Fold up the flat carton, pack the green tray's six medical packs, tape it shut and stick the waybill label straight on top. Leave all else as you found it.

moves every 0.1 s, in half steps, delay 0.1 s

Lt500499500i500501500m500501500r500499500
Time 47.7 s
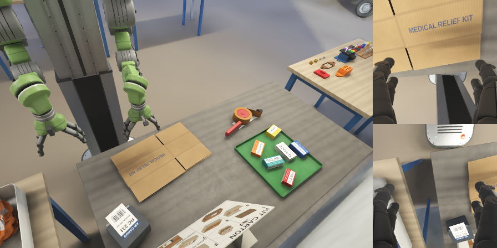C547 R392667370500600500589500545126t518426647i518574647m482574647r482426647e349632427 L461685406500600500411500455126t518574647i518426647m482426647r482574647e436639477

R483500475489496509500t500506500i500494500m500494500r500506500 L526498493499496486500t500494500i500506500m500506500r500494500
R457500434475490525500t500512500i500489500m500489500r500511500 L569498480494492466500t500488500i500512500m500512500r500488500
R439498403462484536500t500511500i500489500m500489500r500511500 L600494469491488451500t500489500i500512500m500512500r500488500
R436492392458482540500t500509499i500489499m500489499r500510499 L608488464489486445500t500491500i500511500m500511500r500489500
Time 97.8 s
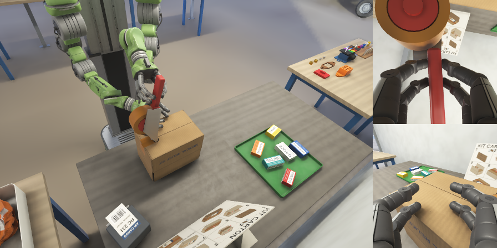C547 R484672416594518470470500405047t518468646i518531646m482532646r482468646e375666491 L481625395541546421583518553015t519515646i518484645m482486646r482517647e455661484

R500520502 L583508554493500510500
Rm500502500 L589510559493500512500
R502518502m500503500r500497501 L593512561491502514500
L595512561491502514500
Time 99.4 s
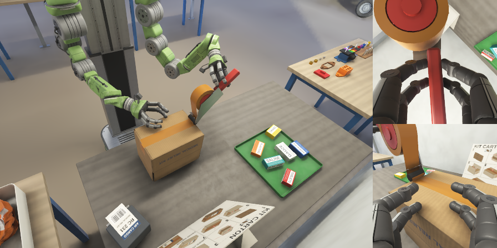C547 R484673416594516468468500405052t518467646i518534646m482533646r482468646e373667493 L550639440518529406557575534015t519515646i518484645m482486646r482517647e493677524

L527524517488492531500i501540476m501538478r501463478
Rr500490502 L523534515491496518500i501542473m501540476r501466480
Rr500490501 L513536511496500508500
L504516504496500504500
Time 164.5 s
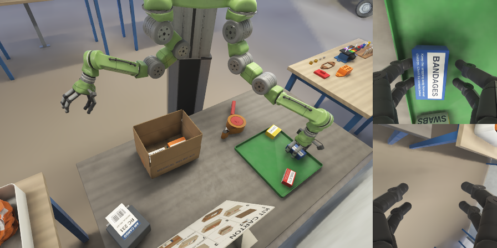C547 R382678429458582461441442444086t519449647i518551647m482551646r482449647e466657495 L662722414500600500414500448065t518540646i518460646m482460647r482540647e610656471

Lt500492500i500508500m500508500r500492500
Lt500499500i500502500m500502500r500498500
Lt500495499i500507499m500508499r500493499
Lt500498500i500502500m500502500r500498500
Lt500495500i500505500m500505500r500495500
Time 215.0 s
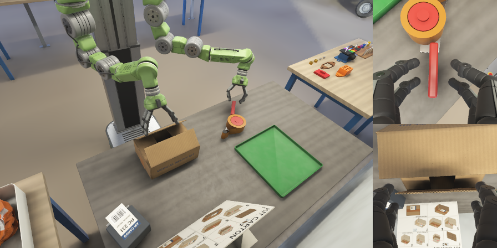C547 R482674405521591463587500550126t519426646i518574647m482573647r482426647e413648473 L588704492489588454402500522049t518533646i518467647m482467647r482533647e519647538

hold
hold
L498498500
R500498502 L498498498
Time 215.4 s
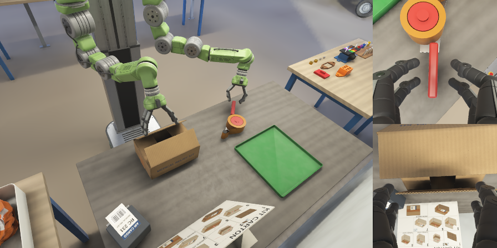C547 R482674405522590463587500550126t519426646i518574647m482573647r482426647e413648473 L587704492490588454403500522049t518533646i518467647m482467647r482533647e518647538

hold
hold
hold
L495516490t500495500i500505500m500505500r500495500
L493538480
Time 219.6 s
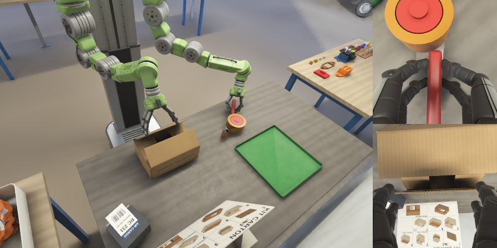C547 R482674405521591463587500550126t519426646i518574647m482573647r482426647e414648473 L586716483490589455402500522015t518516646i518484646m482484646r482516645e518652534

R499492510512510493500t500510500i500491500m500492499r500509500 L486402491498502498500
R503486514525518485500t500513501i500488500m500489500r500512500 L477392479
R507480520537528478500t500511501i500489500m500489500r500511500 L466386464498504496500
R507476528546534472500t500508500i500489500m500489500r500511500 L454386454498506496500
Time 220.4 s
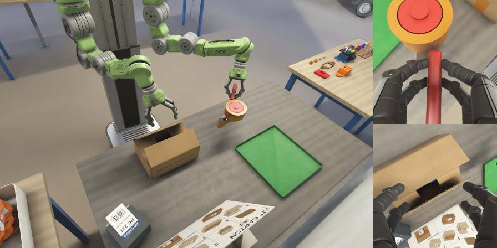C547 R485669414537592492592464513093t519444647i518552647m482553647r482448647e411640469 L574677470493590457404506527015t518516646i518484646m482484646r482516645e510637530

R498484542546534472500t500508500i500496500m500497500r500503500 L424408428501516484500
R498488542545534474500t500499500i500495500m500495500r500505500 L420412428501518482500
R498488542543532474500t500509500i500479498m500479498r500521498e484502507 L418416428501522480500e478502455
R498488544541530474500t500501500i500500499m500499500r500501500 L416418425501524478500e483510447
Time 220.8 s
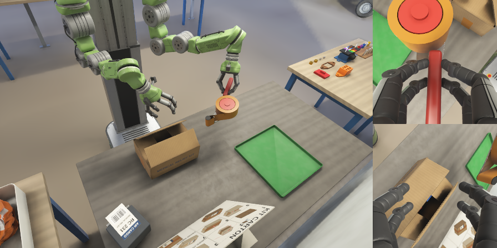C547 R486666422554584509583449476080t519451647i518546647m482547647r482454647e405640472 L559659456499591460409516538015t518516646i518484646m482484646r482516645e502633523

R500490544539530474500t500508499i500495499m500495499r500505499 L414426425501524476500e475500447
R498494544539530476500t500499499i500510500m500510500r500490500 L410430425501526476500
R500490544537528478500r500493500 L406434425501528472500
R502494542537526478500 L404438425502530470500i500538477m500539477
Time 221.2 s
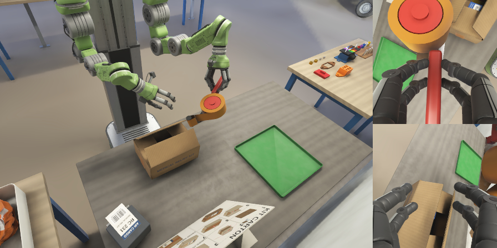C547 R487663431571569517565447445068t519456646i518540646m482539646r482461646e398647478 L542644440508592462420529553015t518516646i518484646m482484646r482516645e497632512

R506496530535526478500 L400446425502532468500
R511500517535526478500 L398450424502534466500
R514504499533526480500 L396460424504536464500
R513506485531524482500 L394466426504536462500i500538476r500463478
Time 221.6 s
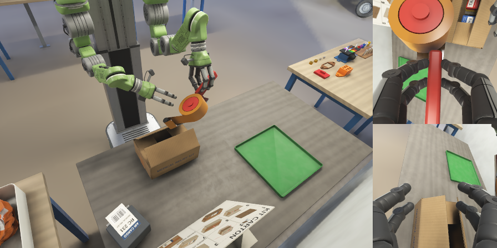C547 R489662437583552518544456422076t519454646i518545646m482545646r482454647e392654485 L523634424521590462443543570015t518516646i518484646m482484646r482515645e486628502

R511506473529522482500 L390476426504538460500
R510510464529522482500 L388482428504542458500
R508510460527522483500 L387490432506544456500
R506510460525520485500 L385496434506544456500
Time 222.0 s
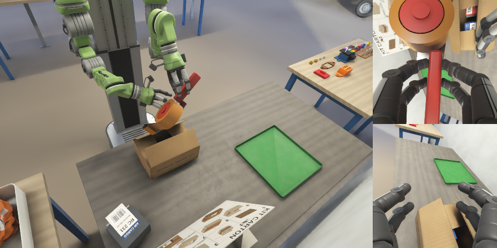C547 R492663432592538513525471408076t519454646i518545646m482545646r482454647e391657485 L501629408535584459478550584015t518516646i518484646m482484646r482515645e472628490

R508510460523518485500 L385506436506546454500
R508510460521518485500 L385512440505548450500
R510510460519516487500 L385518442505550448500
R510510462517514489500 L385520444507552446500
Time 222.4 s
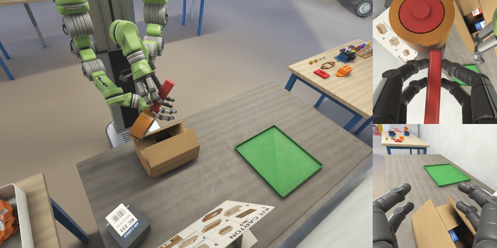C547 R494665423596526506510485402076t519454646i518545646m482545646r482454647e391659483 L478630394547573451522544587015t518516646i518484646m482484646r482515645e456633484

R510512464515512491500 L385522446509554444500
R512512465512512493500 L387522448509556442500
R516512465510510495500 L386516450507558442500
R516512469508508494500 L392512452507556444500
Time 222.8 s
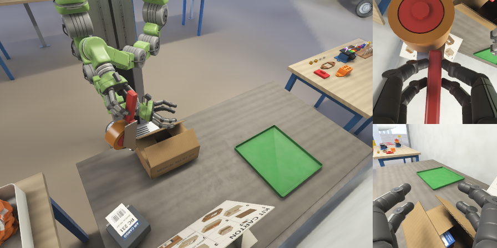C547 R496668414598519500501496400076t519454646i518545646m482545646r482454647e393661479 L454634382552557437566520572015t518516645i518484646m482484646r482515645e442638485

R511510483 L431504470504538464500
L474500491501516486500
Re502542496 Le502506494
hold
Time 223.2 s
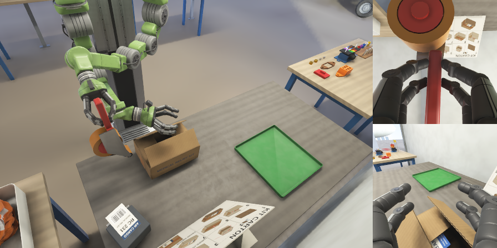C547 R498670409599517498498500400076t519454646i518545646m482545646r482454647e395661476 L438636374548547425585496552015t518515645i518484646m482484646r482515645e436640486

R500498504
hold
L502496504
hold
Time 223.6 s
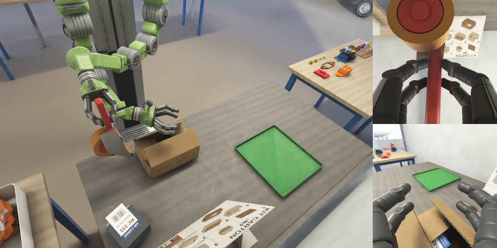C547 R498670409599517498498500400076t519454646i518545646m482545646r482454647e395667476 L439636375547547425585497552015t518515645i518484646m482484646r482515645e436640486

L504496506
R502498506 L506496506m500540476r500463479
L506496506500500500500
hold
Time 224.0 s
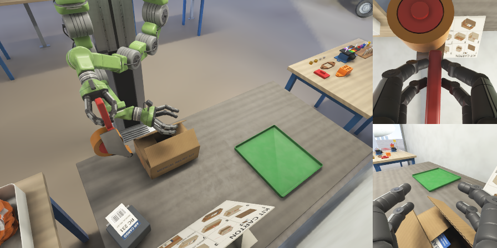C547 R498670409599517498498500400076t519454646i518545646m482545646r482454647e395667476 L439636375547547425585497552015t518515645i518484646m482484646r482515645e437641486

hold
hold
R504534504 L506532508
R506570504 L513568513
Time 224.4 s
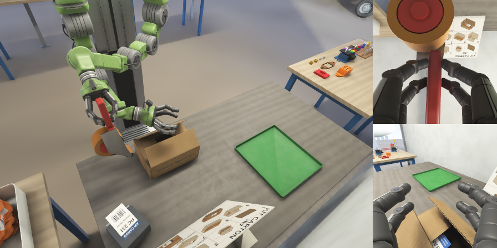C547 R498670410599517498497500400076t519454646i518545646m482545646r482454647e395667476 L439636375547547425585497552015t518515645i518484646m482484646r482515645e437641486

R508590504 L517590515
R508582502 L517578513
R504572504 L515566513
R502562504 L517548513
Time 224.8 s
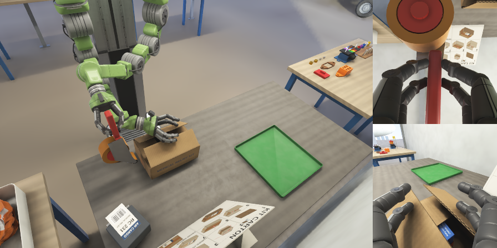C547 R499687410599516498498500400076t519454646i518545646m482545646r482454646e395671476 L443653377547547425585497552015t518515645i518484646m482484646r482515646e440651490

R502556504 L517538513
R502552504 L517534513
R500538504m500501501 L512520509
R500524504m500503501
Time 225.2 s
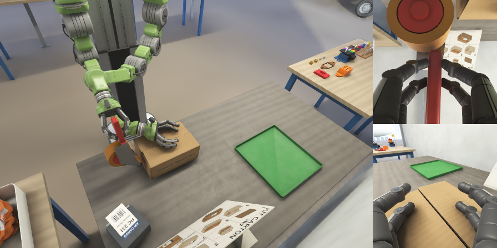C547 R500695409599516497497500400076t519454646i518545646m482544646r482455647e396673475 L446662379547547425585497552015t518515645i518484646m482484646r482515646e442657494

hold
Rm500504501
R500516506
Rm500505500r500498500
Rm500506500
L502498500
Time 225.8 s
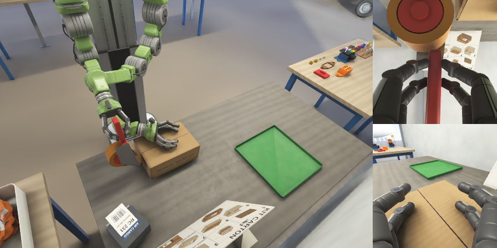C547 R500696409599515497497500400076t519454646i518545646m482544647r482455647e396674475 L446662379547547425585497552015t518515645i518484646m482484646r482515646e443657494

Rm500506500
Rm500507500r500497500
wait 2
Rm500507500 L506498504504504492500
Rm500508500r500496500 L510498507511508483500i500538475
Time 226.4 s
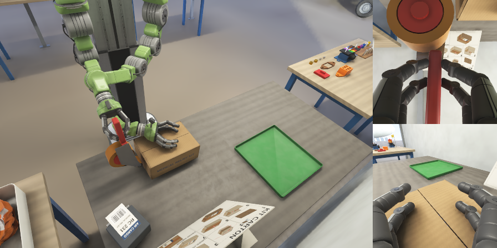C547 R500696409599515497497500400076t519454646i518545646m482544647r482455647e396674475 L446662379547547425585496552015t518515645i518484646m482484646r482515646e443657494

L514498509513512477500
L515494511513512479500
Rm500508500 L515488511511508483500m500537477r500460477
L514480509509504486500i500538477m500535479r500459476
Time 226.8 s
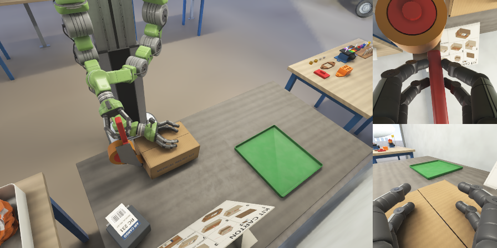C547 R500696409599515497497500400076t519454646i518545646m482545647r482455647e396674475 L448662380548547425588481544015t519516646i518484644m482488645r482519648e444658495

Rm500508500r500495500 L512468509504502494500i500537478m500533480r500458474
L512458509500500498500m500532482r500457474
Rm500509499 L512454509498498502500
L514454509498496504500
